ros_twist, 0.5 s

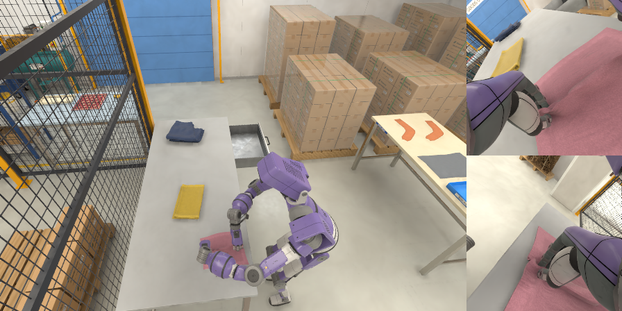R 354 1 818, 0 0 -100, -2 100 0, 0, tips 15 42 122, 20 57 125, 5 56 124, -12 52 122. L 545 17 815, 0 -3 -100, -4 100 -3, 8, tips 16 -41 121, 20 -63 124, 4 -64 124, -12 -63 122. Base. Camera 474 728 2262, -8 -73 -68, -99 11 1

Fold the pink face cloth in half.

right_twist: {linear: {x: 0.000, y: 0.000, z: 0.000}, angular: {x: 0.00, y: 0.00, z: 0.00}}
right_gripper: {position: 0.000}
right_thumb: {thumb_x: 0.000, thumb_y: 0.000, thumb_z: 0.000}
right_index: {index_x: 0.000, index_y: 0.000, index_z: 0.000}
right_middle: {middle_x: 0.000, middle_y: 0.000, middle_z: 0.000}
right_ring: {ring_x: 0.000, ring_y: 0.000, ring_z: 0.000}
left_twist: {linear: {x: 0.001, y: -0.002, z: -0.001}, angular: {x: 0.00, y: 0.00, z: 0.00}}
left_gripper: {position: 0.023}
left_thumb: {thumb_x: -0.003, thumb_y: 0.020, thumb_z: 0.005}
left_index: {index_x: -0.001, index_y: -0.009, index_z: 0.004}
left_middle: {middle_x: 0.000, middle_y: -0.007, middle_z: 0.002}
left_ring: {ring_x: 0.000, ring_y: -0.010, ring_z: 0.000}
cmd_vel: {linear: {x: 0.000, y: 0.000}, angular: {z: 0.000}}
